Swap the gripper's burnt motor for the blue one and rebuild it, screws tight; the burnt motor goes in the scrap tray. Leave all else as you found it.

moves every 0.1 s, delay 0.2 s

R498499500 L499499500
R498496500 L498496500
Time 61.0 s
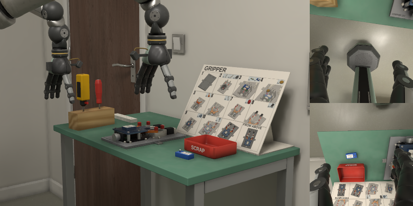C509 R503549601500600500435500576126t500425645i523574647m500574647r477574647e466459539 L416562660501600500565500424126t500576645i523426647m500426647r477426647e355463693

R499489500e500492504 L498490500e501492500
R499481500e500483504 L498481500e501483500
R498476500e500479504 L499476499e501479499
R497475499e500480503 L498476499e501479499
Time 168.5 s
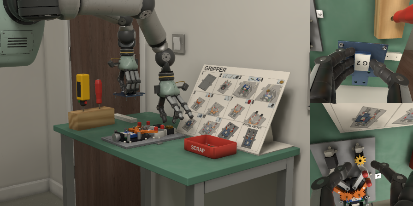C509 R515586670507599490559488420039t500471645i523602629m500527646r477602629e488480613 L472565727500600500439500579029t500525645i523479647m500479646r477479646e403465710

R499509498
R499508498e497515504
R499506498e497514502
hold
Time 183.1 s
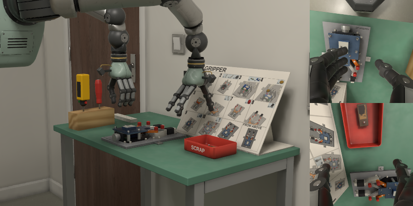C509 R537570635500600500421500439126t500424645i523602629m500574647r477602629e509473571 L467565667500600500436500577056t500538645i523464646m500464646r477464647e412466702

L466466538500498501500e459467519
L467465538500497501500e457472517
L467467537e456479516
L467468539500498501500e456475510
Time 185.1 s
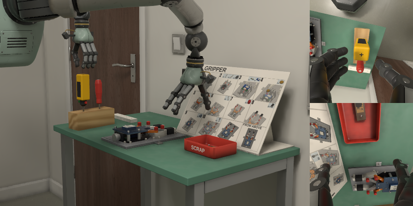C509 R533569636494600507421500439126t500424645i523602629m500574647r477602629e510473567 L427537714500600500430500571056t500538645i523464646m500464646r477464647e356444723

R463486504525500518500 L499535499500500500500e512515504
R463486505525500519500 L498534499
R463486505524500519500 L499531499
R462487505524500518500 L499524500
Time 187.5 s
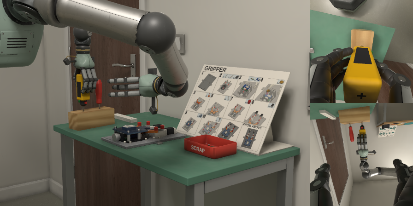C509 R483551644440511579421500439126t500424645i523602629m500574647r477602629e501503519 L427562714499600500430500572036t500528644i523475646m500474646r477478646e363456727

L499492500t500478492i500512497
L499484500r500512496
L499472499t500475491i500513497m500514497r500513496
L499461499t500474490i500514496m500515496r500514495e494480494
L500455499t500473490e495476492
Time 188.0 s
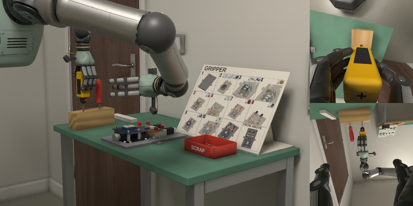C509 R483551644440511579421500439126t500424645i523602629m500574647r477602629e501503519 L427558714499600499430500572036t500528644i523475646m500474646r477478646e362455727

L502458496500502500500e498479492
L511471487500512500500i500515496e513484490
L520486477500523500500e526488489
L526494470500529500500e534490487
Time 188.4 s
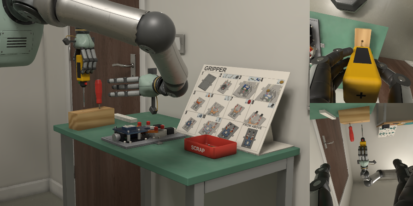C509 R483550644440511579421500439126t500424645i523602629m500574647r477602629e501503519 L428540713500600500433500574036t500527644i523475646m500474646r477478646e358446724

L528497468500531500500e536491486
L528497467500531500500e537493484
L528497467499531500500e536494482
L526497468499530500500e534494481
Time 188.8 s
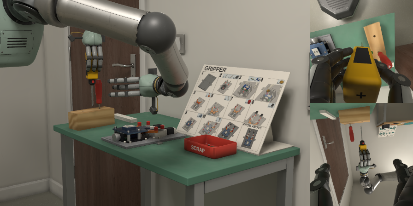C509 R483551644440511579421500439126t500424645i523602629m500574647r477602629e501503519 L441538700499600500471500596036t500527644i523475646m500474646r477478646e371441719

L527497468500530499500e533494479
L528497469500530499500e533495477
L527497469499530499500e532496475
L528497468499530499500e531496473
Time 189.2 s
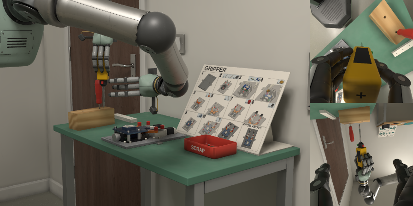C509 R483551644440511579421500439126t500424645i523602629m500574647r477602629e501503519 L453538686499600500516500599036t500527644i523475646m500474646r477478646e386438710

L526497469500530499500e530497471
L526497470500530499500e528497470
L524497472500527499500e525498471
L518498479500521500500e519499476
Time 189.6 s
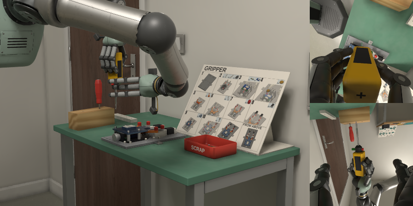C509 R483551644440511579421500439126t500424645i523602629m500574647r477602629e501503519 L466537672500600500559500581036t500527644i523475646m500474646r477478646e399436699

L511498486499514500500
L504498494
L499498498500501499500
hold
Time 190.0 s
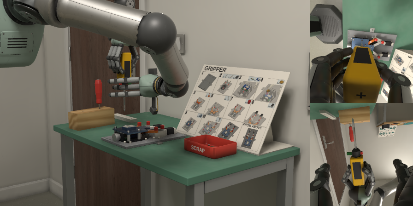C509 R483551644440511579421500439126t500424645i523602629m500574647r477602629e501503519 L474537664499600500579501562036t500527644i523475646m500474646r477478646e407435689

hold
R495499504 L499498500
R489500511
R480501520
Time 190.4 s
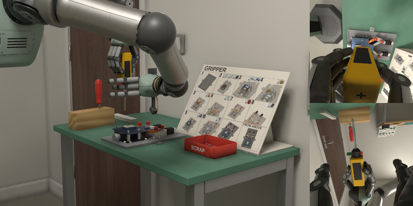C509 R483551644440511579421500439126t500424645i523602629m500574647r477602629e501503519 L474537664500600500579500562036t500527644i523475646m500474646r477478646e408435689

R473501527
R472500526
R476500520
R481500509
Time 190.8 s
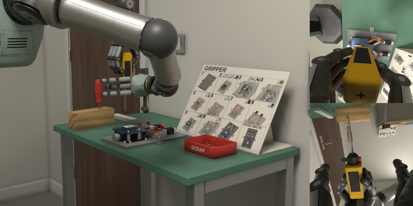C509 R476551652439511579421500439126t500424645i523602629m500574647r477602629e502506525 L474537664500600500579500562036t500527644i523475646m500474646r477478646e408435689

R485500499
R488499494
R490499494500499500500
hold
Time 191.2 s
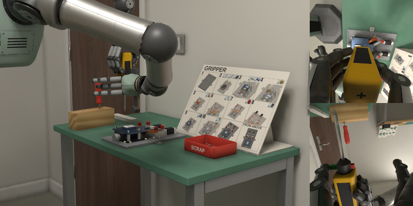C509 R467552656440511579420500439126t500423645i523602629m500574647r477602629e502509528 L474537664500600500579500562036t500527644i523475646m500474646r477478646e408435689

Rt500503501
hold
R498499499
R499499500t500502501 L498499500
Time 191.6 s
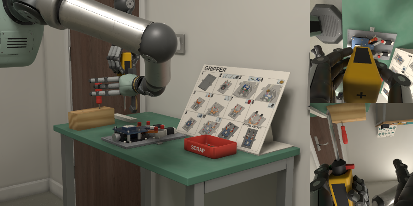C509 R465551655439511578421500439126t500423644i523602629m500574647r477602629e502509527 L474537664500600500579500562036t500527644i523475646m500474646r477478646e408435689

R503499503 L499503500
R508499504t500503501 L500508500500501501500
R517499497 L501517500
R527499487t500501500 L502523500501501501500
R534498472t500499500e498486483 L501520500
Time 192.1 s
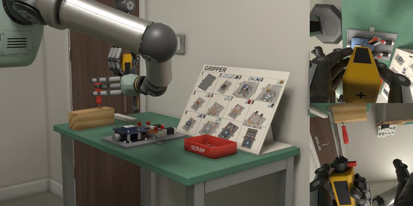C509 R467551656439511578421500438126t500425645i523602629m500574647r477602629e502509528 L474539664499600500579501561036t500527644i523475646m500474646r477478646e409437688

R536497460e496482477 L499511499
R535495455t500499500 L497504499
R534493455500501500500 L497500500
R529493460
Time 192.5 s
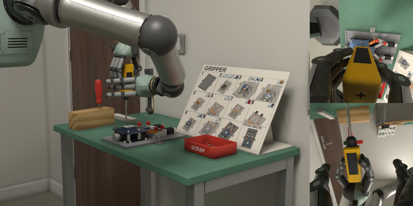C509 R482551645439511579421500439126t500425645i523602629m500574647r477602629e501503520 L476548664498600501579501561036t500527644i523475646m500474646r477478646e413442688

R524494467
R516496478
R509497487
R503498494
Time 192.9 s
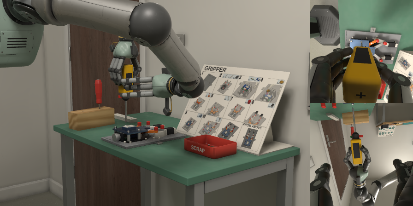C509 R494549629440511579420500440126t500425645i523602629m500574647r477602629e497497510 L475548664498600501579501561036t500527644i523475646m500474646r477478646e413442688

hold
hold
hold
L498502499
L498507499
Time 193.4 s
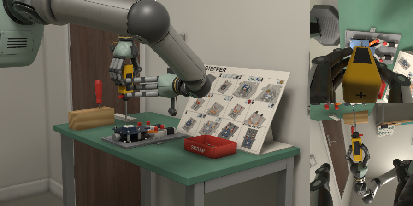C509 R498548624440510579420499439126t500425645i523602629m500574647r477602629e497496509 L475548664498600501579501561036t500527644i523475646m500474646r477478646e413442688

L498508499
L498506500
L498505500
L498506500
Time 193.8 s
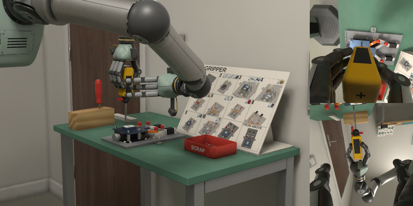C509 R498548624440510579420499439126t500425645i523602629m500574647r477602629e497496509 L475550664498600501579501561036t500527644i523475646m500474646r477478646e413444688

hold
L498505501
hold
hold
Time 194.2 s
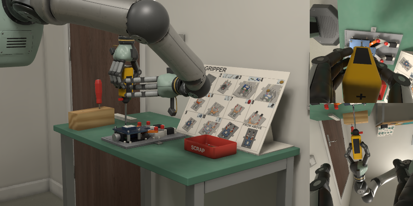C509 R498548624440510579420500439126t500425645i523602629m500574647r477602629e497496509 L475551663498600501579501561036t500527644i523475646m500474646r477478646e414444688

Lt500474490i500516495m500516496r500514496
L498505501
hold
hold
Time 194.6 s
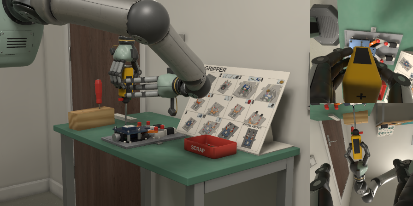C509 R498548624440510579420499439126t500425645i523602629m500574647r477602629e497496509 L475551663498600501579501561036t500527644i523475646m500474646r477478646e414444688

L497505500
hold
L498505501
L498505501
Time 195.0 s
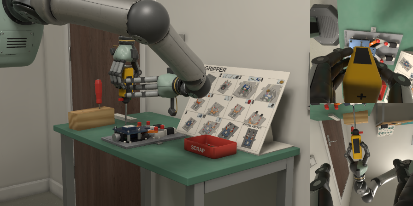C509 R498548624440510579420500439126t500425645i523602629m500574647r477602629e497496509 L475551663498600501579501561036t500527644i523475646m500474646r477478646e414444688

hold
L497506501
hold
hold
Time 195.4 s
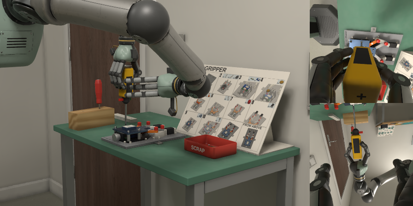C509 R498548624440510579420500439126t500425645i523602629m500574647r477602629e497496509 L476551663498600501579501561036t500527644i523475646m500474646r477478646e414444688

L498505500
hold
hold
L497505501
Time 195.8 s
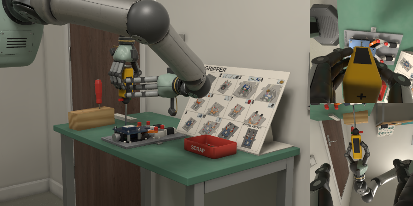C509 R498548624440510579420500439126t500425645i523602629m500574647r477602629e497496509 L475551663498600501579501561036t500527644i523475646m500474646r477478646e414444688

hold
L497506501
hold
hold
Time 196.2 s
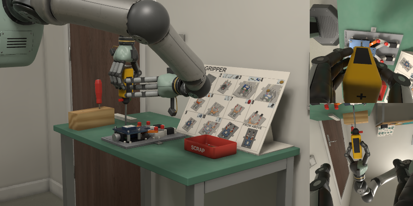C509 R498548624440510579420500439126t500425645i523602629m500574647r477602629e497496509 L475552663498600501579501561036t500527644i523475646m500474646r477478646e414444688

hold
hold
hold
hold
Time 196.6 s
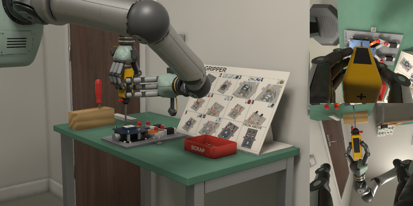C509 R498548624440510579420500439126t500425645i523602629m500574647r477602629e497496509 L475552663498600501579501561036t500527644i523475646m500474646r477478646e414444689

L498505500
hold
hold
hold
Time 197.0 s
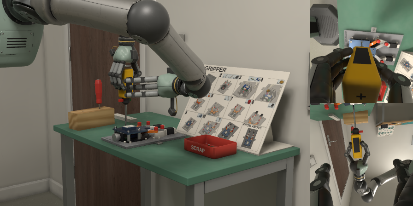C509 R498548624440510579420500439126t500425645i523602629m500574647r477602629e497496509 L475552663498600501579501561036t500527644i523475646m500474646r477478646e414445689

L498506501
hold
hold
L498505501500502501500
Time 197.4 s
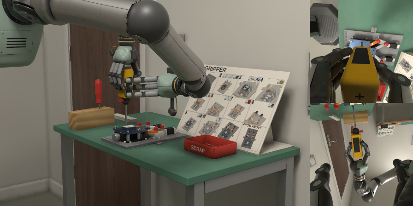C509 R498548624440510579420500439126t500425645i523602629m500574647r477602629e497496509 L475552663498600501578501562036t500527644i523474646m500473647r477478646e414445689

L498506501
hold
Lt500476491m500517495r500513496
hold
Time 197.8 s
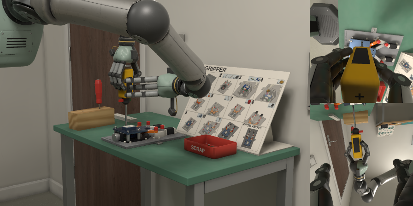C509 R498548624440510579420500439126t500425645i523602629m500574647r477602629e497496509 L475552663498600501578501563036t500527644i523474646m500473646r477478646e414445688

hold
L498505501500499500500
L498504501500496500500
L498503501500494500500
L498501500500493501500
L497494500500494501500
